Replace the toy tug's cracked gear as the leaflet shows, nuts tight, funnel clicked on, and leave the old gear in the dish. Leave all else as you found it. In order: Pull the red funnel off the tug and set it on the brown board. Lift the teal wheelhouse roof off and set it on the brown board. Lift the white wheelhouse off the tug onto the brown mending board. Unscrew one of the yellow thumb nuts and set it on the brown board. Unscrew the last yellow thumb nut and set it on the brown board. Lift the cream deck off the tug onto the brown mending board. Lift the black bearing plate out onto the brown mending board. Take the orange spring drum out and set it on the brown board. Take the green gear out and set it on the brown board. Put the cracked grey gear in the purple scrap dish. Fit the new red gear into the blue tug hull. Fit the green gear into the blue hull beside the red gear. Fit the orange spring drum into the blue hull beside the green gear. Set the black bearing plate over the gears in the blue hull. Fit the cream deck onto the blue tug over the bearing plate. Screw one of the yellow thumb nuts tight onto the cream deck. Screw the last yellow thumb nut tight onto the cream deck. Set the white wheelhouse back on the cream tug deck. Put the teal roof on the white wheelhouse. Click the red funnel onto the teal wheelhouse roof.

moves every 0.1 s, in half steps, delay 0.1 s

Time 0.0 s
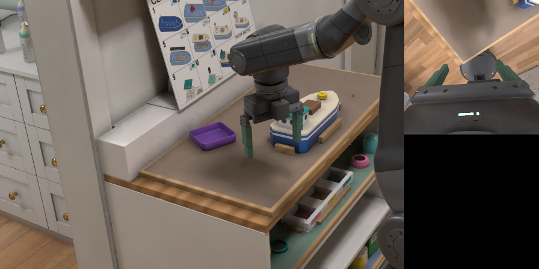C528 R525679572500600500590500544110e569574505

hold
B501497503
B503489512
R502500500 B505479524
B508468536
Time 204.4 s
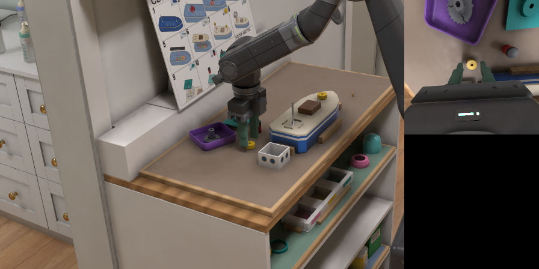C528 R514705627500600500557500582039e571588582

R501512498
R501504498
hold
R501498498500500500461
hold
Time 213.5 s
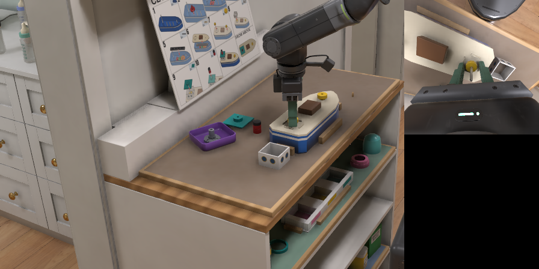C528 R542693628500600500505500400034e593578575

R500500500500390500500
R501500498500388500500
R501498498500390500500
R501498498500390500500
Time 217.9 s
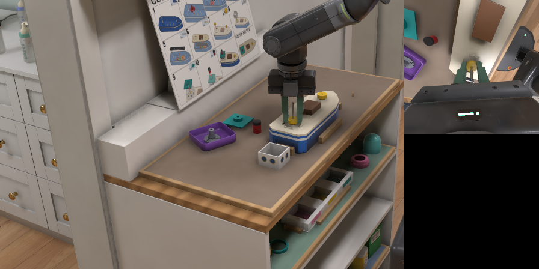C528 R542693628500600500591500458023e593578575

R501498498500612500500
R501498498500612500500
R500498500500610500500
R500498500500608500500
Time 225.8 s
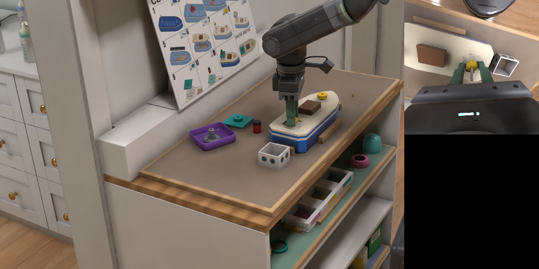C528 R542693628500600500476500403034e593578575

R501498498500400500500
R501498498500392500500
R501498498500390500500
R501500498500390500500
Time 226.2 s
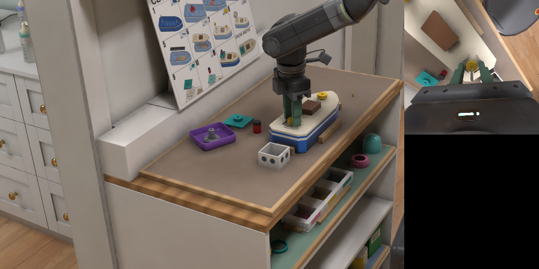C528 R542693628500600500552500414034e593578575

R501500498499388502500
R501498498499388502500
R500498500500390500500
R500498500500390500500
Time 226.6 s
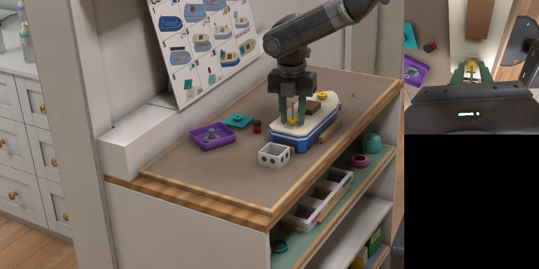C528 R542693628500600500598500480034e593578575

R501500498500390500500
R503500500500390500500
R501500498500388500500
R501498498500388500500
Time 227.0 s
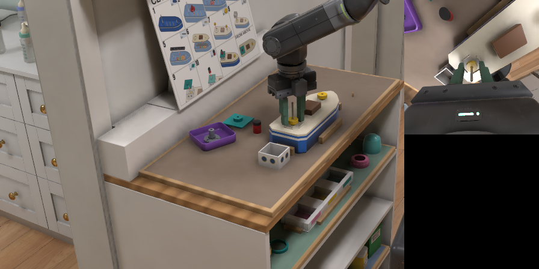C528 R542693628500600500582500557034e593578575

R501498498500390500500
R501498498500390500500
R500500500500388500500
R500500500502388501500
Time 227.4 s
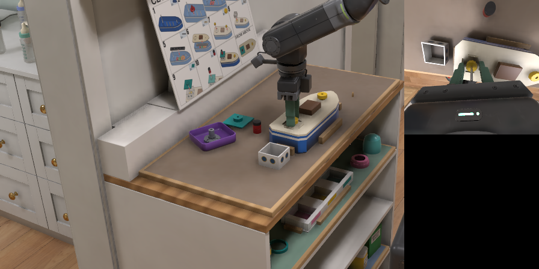C528 R542693628500600499514500599034e593578575

R501500498502390501500
R501498498500390500500
R501498498500390500500
R501498498500396500500
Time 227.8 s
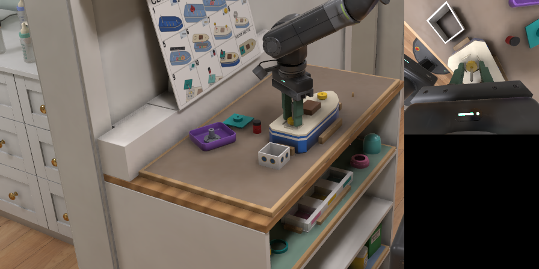C528 R542693628500600500437500578034e593578575

R501500498500406500500
R500500500500432500466
R502500501500468500500
R503498500
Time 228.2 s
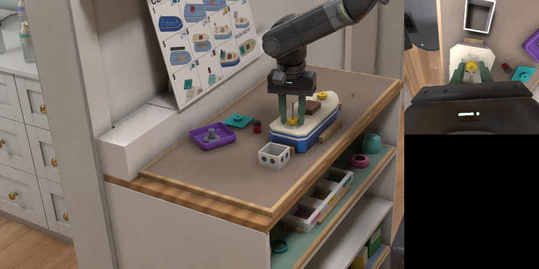C528 R542693628500600500405500532034e593578575

hold
hold
hold
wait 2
R500498497502534501500
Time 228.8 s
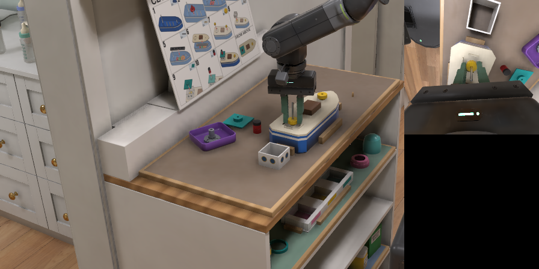C528 R542693628500600500404501529023e593578575

R500498497502570501500
R500498497500594500500
R500498497500606500500
R498498499500612500500
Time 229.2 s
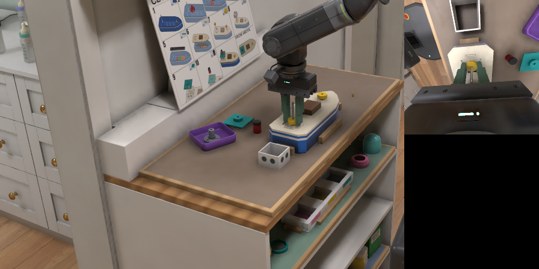C528 R542693628500600500425501566023e593578575

R498498499500614500500
R498498499502614501500
R500498500502612501500
R500498500500612500500
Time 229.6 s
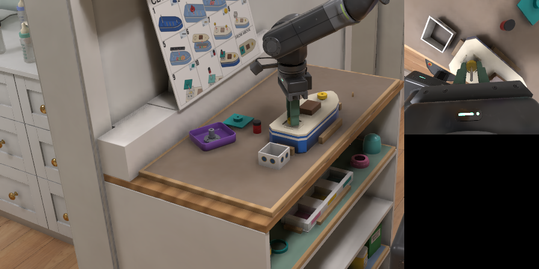C528 R542693628500600500507500600023e593578575

R500498500500614500500
R500498500500612500500
R500498500500612500500
R500498500500612500500
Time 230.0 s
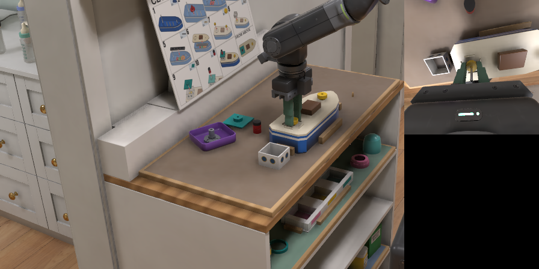C528 R542693628500600500578500562023e593578575

R500498500500612500500
R500498500500612500500
R500498500500612500500
R500498500500612500500
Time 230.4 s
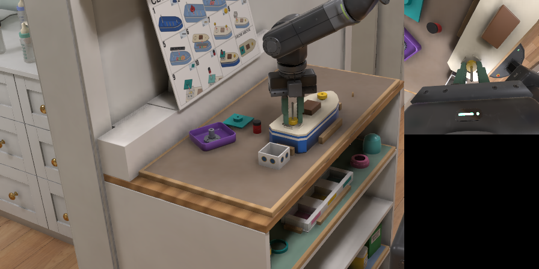C528 R542693628500600500599500484023e593578575

R500498500501612498500
R502498501501612498500
R502498501500610500500
R503498500500600500500
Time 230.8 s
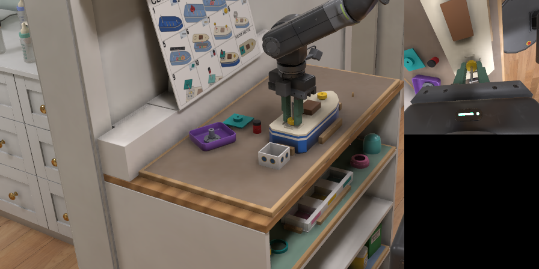C528 R542693628500600500555500417023e593578575

R503498500500586500500
R503498500500552500500
R501498498500520500500
hold
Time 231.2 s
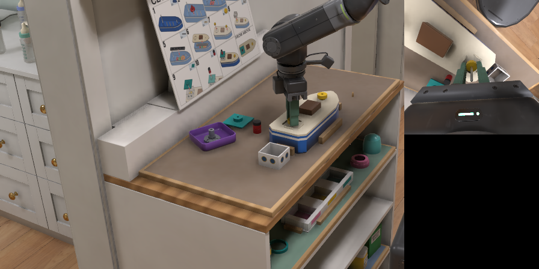C528 R542693628500600500510500400023e593578575

hold
R501498498500516500500
R503498500500530500500
R503498500500536500500
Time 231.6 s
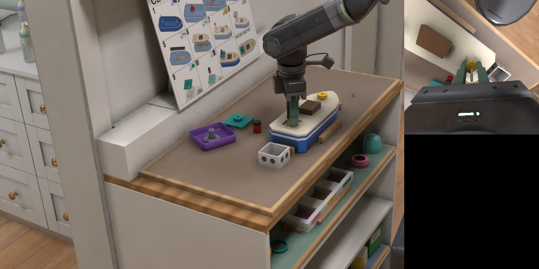C528 R542693628500600500503500400023e593578575

R501498498500536500500
R501498498500524500500
hold
hold
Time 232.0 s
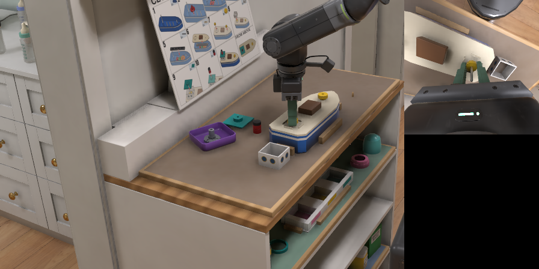C528 R542693628500600500485500401023e593578575

R501498498500504500516
hold
hold
hold
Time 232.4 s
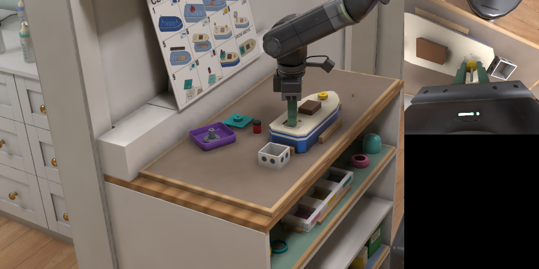C528 R542693628500600500483500401039e593578575

hold
hold
R501484498
R501466498
R501442498
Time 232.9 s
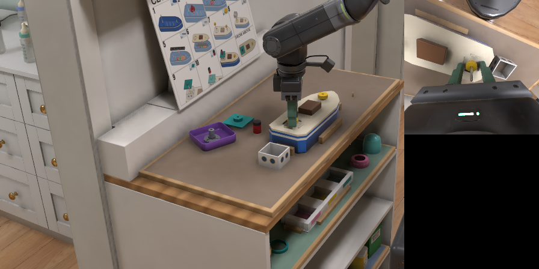C528 R542691628500600500483500402039e595577574

R501426498500498500531
R498436496500496500500
R490458487500488500500
R474484462501464498500
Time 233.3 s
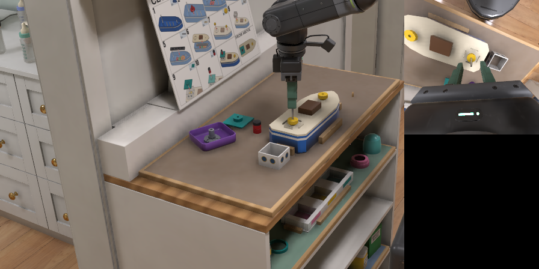C528 R542679628499600500484500401039e600576571

R460502439501438498500
R452524424500412500500
R450542426497396500500
R461566441498396499500
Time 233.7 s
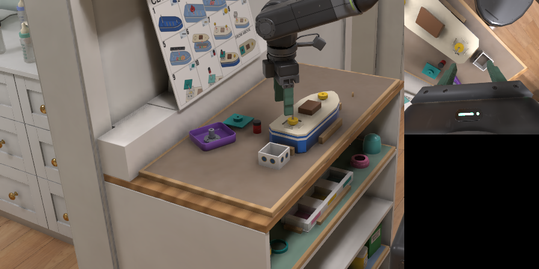C528 R533680614500600501536501407070e597576567

R474580462500408500500
R489568480499438502500
R498546493499468502500
R501522498
